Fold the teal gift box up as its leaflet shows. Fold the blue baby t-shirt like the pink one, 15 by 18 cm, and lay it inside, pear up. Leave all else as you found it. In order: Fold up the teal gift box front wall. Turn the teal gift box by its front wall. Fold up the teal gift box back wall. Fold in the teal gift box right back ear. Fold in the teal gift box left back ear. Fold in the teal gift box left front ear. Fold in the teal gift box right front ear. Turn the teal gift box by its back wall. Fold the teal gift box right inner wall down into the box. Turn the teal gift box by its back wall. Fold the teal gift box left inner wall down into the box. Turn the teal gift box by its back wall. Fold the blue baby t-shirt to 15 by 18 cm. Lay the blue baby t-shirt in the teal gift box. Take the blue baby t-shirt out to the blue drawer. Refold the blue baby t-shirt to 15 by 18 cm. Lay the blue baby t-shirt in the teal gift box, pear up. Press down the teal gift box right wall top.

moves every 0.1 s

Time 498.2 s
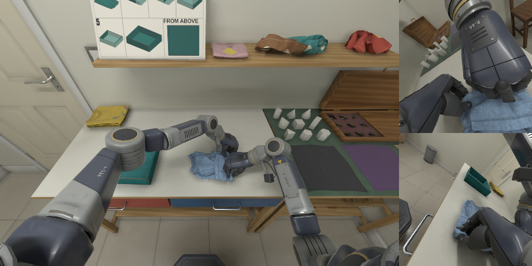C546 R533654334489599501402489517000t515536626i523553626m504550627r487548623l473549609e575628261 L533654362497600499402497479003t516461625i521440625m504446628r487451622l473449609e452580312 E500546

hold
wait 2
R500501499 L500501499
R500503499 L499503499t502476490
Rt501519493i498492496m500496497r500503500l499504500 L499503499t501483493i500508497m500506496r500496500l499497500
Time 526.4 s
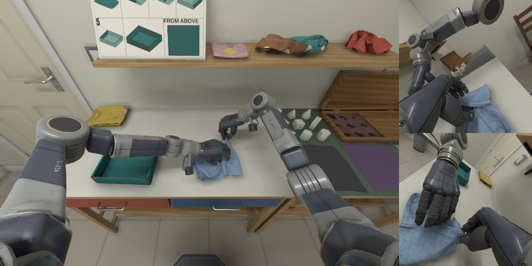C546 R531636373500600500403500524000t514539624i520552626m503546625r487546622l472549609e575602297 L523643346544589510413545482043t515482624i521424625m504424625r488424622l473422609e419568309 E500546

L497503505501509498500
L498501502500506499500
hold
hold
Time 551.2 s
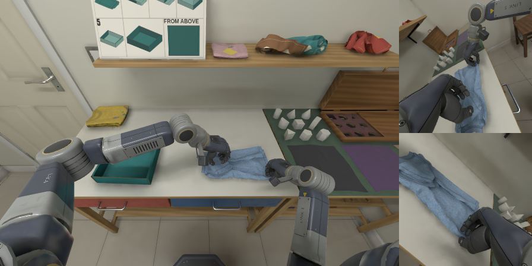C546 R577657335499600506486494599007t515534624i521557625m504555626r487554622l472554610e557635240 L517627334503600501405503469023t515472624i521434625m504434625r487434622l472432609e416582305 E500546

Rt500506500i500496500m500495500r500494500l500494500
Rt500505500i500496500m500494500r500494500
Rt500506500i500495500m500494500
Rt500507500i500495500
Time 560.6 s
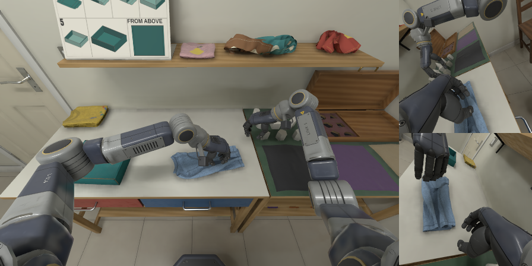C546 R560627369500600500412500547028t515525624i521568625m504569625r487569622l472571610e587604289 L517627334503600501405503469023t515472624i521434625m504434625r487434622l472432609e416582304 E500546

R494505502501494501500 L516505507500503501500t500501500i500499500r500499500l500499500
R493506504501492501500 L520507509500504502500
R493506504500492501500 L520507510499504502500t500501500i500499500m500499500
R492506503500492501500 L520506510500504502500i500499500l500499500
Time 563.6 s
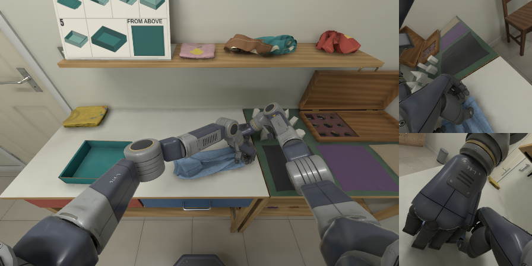C546 R546652374492600500400492502028t515525624i521568625m504569625r487569622l472571610e574596301 L549652350492600499401492489028t515475624i521432625m504432625r487431622l473429609e463587307 E500546

R498507499 L498507499
R499506499 L499506499
R499505498 L499506498
R499505498 L499505498
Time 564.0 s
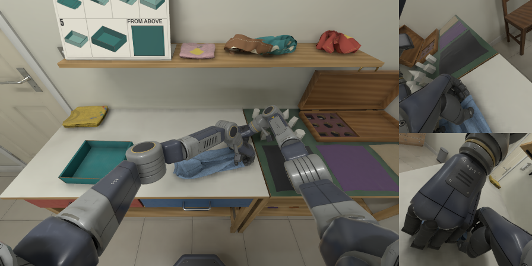C546 R546655374492600500400492502028t515525624i521568625m504569625r487569622l472571610e573596302 L549656350492600499401492490028t515475624i521432625m504432625r487431622l473429609e464588307 E500546

R499505498 L498505499
hold
hold
L499501499
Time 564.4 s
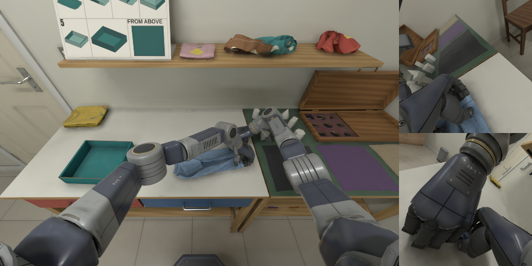C546 R546657374492600500400492502028t515525624i521568625m504568625r487569622l472571610e572596303 L549657350492600499401492489028t515475624i521432625m504432625r487431622l473429609e465589307 E500546

hold
Rt500504500i500496500m500496500r500494500l500495500 Lt500495500i500504500m500505500r500506500l500505500
hold
Rm500496500r500494500l500495500 Li500504500m500505500r500506500l500505500
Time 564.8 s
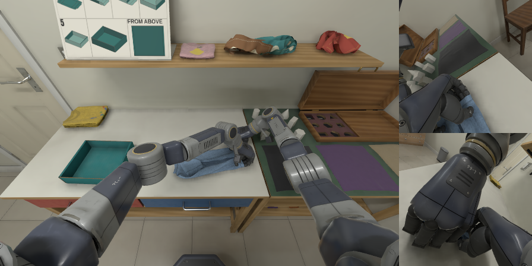C546 R546657374492600500400492502023t515528624i521566625m504566625r487564622l472567610e572595303 L549657350492600499401492489023t515473624i521434625m504435625r487435622l473433609e465589306 E500546

Rt500504500i500496500m500496500r500494500l500494500 Lt500495500i500504500m500505500r500506500l500505500
R499500498i500496500m500496500r500494500l500494500 Lt500495500i500504500m500505500r500506500
Rt500503500i500496500m500496500r500494500l500494500 Lt500495500i500505500m500505500r500506500l500504500
Rt500503500i500495500m500496500r500494500l500494500 Lt500494500i500505500m500506500r500506500l500504500
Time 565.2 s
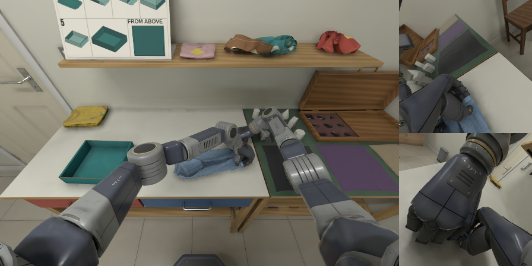C546 R546657374492600500400492502015t515531624i521562625m504561625r487557622l472561610e572596303 L549657350492600499401492489015t515470625i521439625m504441625r487442622l473438609e465589307 E500546

Rt500504500i500495500m500496500r500494500l500494500 Lt500493500i500505500m500506500r500506500l500504500
Rt500504500i500495500m500495500r500494499l500494500 Lt500492499i500505500m500506500r501506499l500504500
Rt500504500i500494500m500495500r500494499l500494500 Lt500496499i500505500m500506500r501507499l500504500
Rt500504500i500494499m500495500r500495500l500494499 Li500506500m500506500l500504500
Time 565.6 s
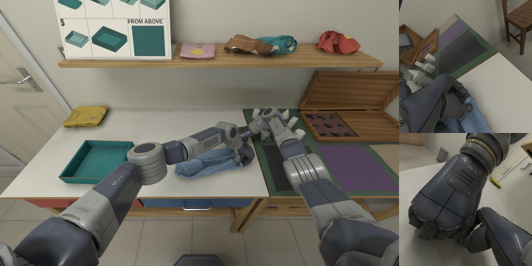C546 R546657374492600500400492502006t515535624i522558626m504555625r487550621l472553610e572596303 L549657350492600499401492489005t515466625i521445626m504448626r488450621l472443609e465589307 E500546

Rt500505500i499493499m500495500 Li500506499m500506499r500503500l500505500
Rt500505500i499493499m500495500 Li500507499l500505500
Rt500506500m500495500 Lt501490497i499505498m501504498l500505500
Rt500507500i500499499m500495500 Lt502481494i499508497m501505497
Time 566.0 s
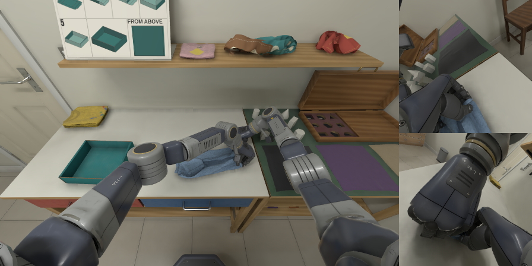C546 R545656374492600500400492502000t515537625i521554626m504550626r487547622l472549609e572595303 L549657350492600499401492489003t515468625i521449626m503451626r488453621l472449609e465589307 E500546

Rt500508499 Lt503474491i498511495m501508496
Rt501512496i499492498m500497498 Lt503474491i499512495
Rt502519492i499487496m501495496
Rt503526489i499483494m501493496
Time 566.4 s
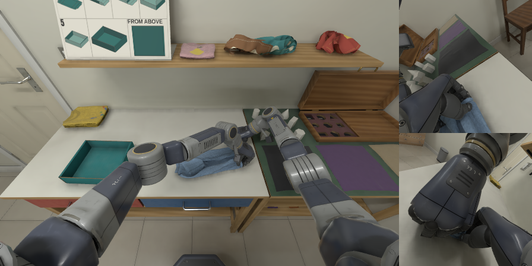C546 R546656374492600500400492502000t515540625i521554627m504549626r487547622l472549609e572595303 L549657350492600499401492489000t515464625i522449626m503450627r488453621l472451609e465589307 E500546

hold
Li497513495
Rt502524490
Lt502476491
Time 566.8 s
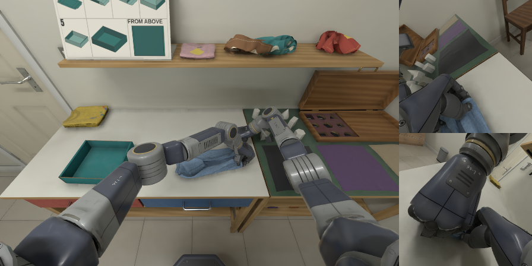C546 R546656374492600500400492502000t516541625i524553626m504548626r487547622l472549609e572595303 L549657350492600499401492489000t515464625i520448626m503450627r488453621l472451609e465589307 E500546

Li499514494m502509495
hold
R498499498 L497499498
R495494497 L494494498
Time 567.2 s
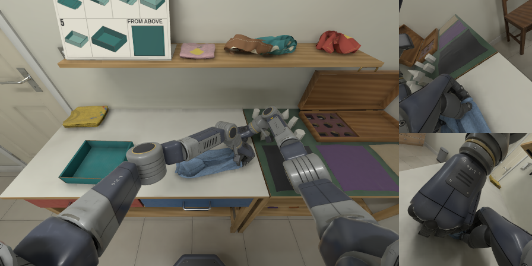C546 R545656374492600500400492502000t516541625i524553626m504548626r487547622l472549609e572596302 L548656350492600499401492489000t515464625i521448626m505450627r488453621l472451609e464589307 E500546

R492489496 L492489497
R490486497 L490486497e486494506
R488486496 L488487496
R487487496 L486487496
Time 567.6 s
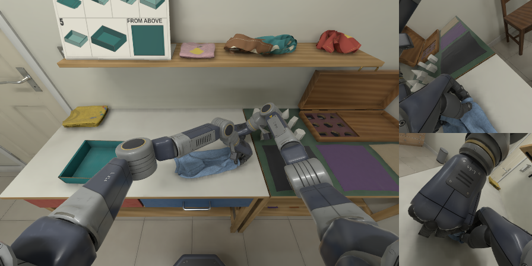C546 R541651373493600500400493502000t516541625i524553626m504548625r487547622l472549609e574598300 L544651349492600499401492489000t515464625i521448626m505450627r488453621l472451609e458587309 E500546

R487488496 L486487497
R486488496 L485488497500500499500
R485488496500501500500 L485488496
R484487496 L484488495
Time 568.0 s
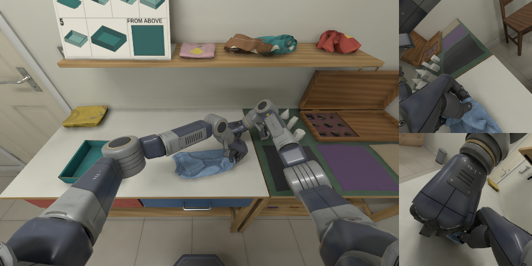C546 R535646372493600500400493503000t516541625i524553626m504548625r487547622l472549609e573600299 L538645348493600499401493489000t515464625i521448626m505450627r488453621l472451609e449586310 E500546

R486489496 L486489496500501500500
R492494497
R498498498 L498498499
hold
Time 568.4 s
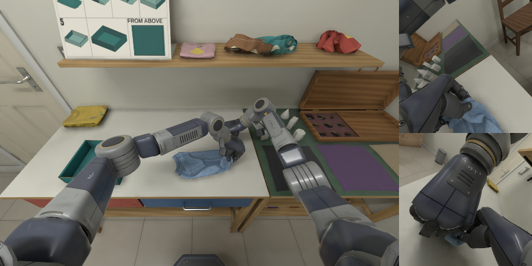C546 R532644371493600500400493503000t516541625i524553626m504548625r487547622l472549609e573600299 L535643347493600499401493490000t515464625i521448626m505450627r488453621l472451609e445585310 E500546

hold
hold
R493494498501500499500 L493494497
R486488496 L486489496e486495501
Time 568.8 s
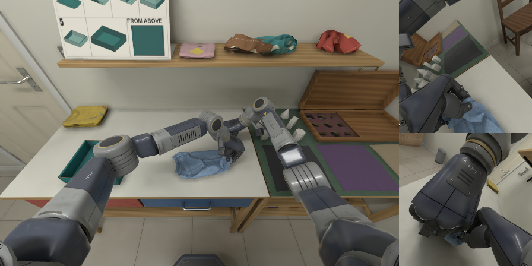C546 R530642371493600500400493503000t516541625i524553626m504548625r487547622l472549609e573601299 L533642347493600499401493490000t515464625i521448626m505450627r488453621l472451609e444585310 E500546

R483486495 L482487496e483494501
R483487496500501500500 L483486496e482496499
R483487496 L483486496500500499500e483497499
R483486496e491499503 L483486496
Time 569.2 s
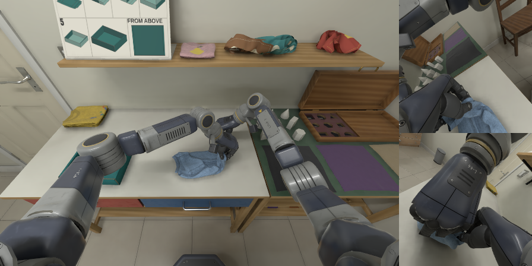C546 R523636369493600500400493503000t516541625i524553626m504548625r487547622l472549609e572601299 L526636346494600500401494490000t515464625i521448626m505450627r488453621l472451609e436583310 E500546

R483486495500500499500 L483487496
R483487495 L483487496
R483487496 L482487496
R483488496500501500500 L482488496
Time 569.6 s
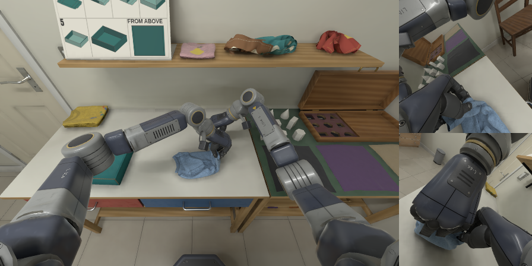C546 R516631368494600500400494504000t516541625i524553626m504548625r487547622l472549609e569601300 L519631344494600500401494490000t515464625i521448626m505450627r488453621l472451609e428582309 E500546

R481490495 L482491496
R481494495 L481494495
R480498495 L480498495500500499500e482501493
R480501495500501499500 L480501495
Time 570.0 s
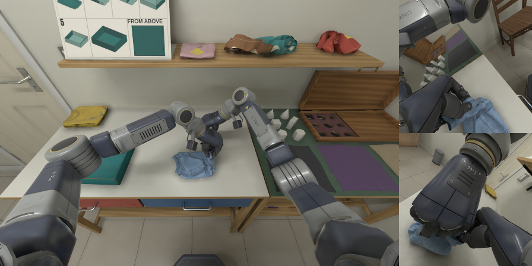C546 R507629366495600500400495504000t516541625i524553626m504548625r487547622l472549609e566601301 L510629343495600500401495490000t515464625i521448626m505450627r488453621l472451609e420582306 E500546

R481504495 L481504495
R482506495 L482507496500501500500
R483509496 L483510496
R484511496 L484512495
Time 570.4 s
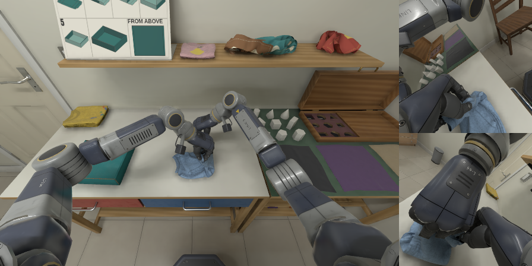C546 R500633365495600500400495505000t516541625i524553626m504548625r487547622l472549609e562602301 L502633341495600500401495491000t515464625i521448626m505450627r488453621l472451609e414585302 E500546

R484512495 L484513496
R485512496 L485513496
R486512496500501500500 L485512496e490506491
R486512496 L486512496500500499500e490505491
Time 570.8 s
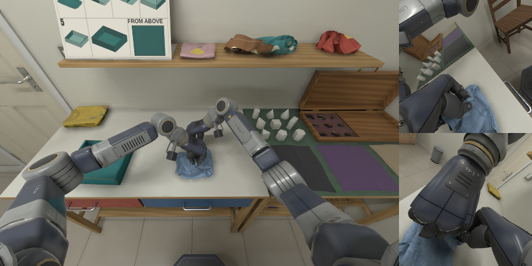C546 R493638364496600500400496506000t516541625i524553626m504548625r487547622l472549609e559603300 L496639340496600500401496491000t515464625i521448626m505450627r488453621l472451609e409588297 E500546

R486512496 L486512497
R488510496501500499500 L487511497
R493506497 L493507497
R498502498500500500500
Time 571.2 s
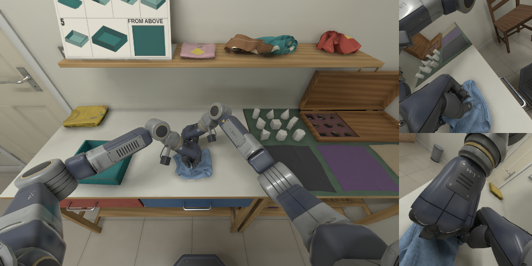C546 R489642363497600501400496506000t516541625i524553626m504548625r487547622l472549609e557604300 L492643339497600500400497491000t515464625i521448626m505450627r488453621l472451609e406591293 E500546

hold
hold
hold
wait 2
R501499500
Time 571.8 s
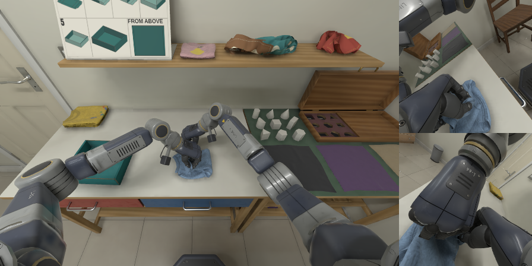C546 R489642363496600500400496506000t516541625i524553626m504548625r487547622l472549609e557604300 L492643339496600500400496491000t515464625i521448626m505450627r488453621l472451609e406591294 E500546

hold
R501499499
hold
L500499499
R498501498 L498501499
R494504498 L494504498
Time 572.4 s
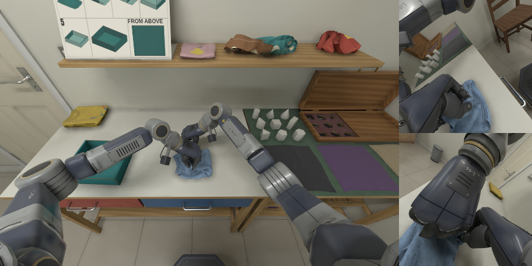C546 R489642363496600500400496506000t516541625i524553626m504548625r487547622l472549609e556604300 L491643339496600500400496491000t515464625i521448626m505450627r488453621l472451609e405591293 E500546

R491507497 L491508497
R489508497 L490509497
R489509497 L490509497
R489509497 L489509497
